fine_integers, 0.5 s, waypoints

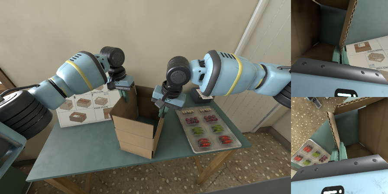R 438 -132 241, 8 13 -99, 46 88 15, 3. L 557 18 239, -5 -13 -99, 46 88 -14, 3. Base. Head -9 40. Camera 114 -13 620, 76 -11 -64, -15 -99 0
43775,-13156,24079,7339,30011,2203,269,55720,1849,23931,-7441,-30246,2121,277,0,0,0,-1486,7006

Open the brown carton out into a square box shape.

43787,-13062,23977,7336,30012,2204,2969,55691,1744,23919,-7442,-30244,2255,2977,12,-8,-1,-1483,7007
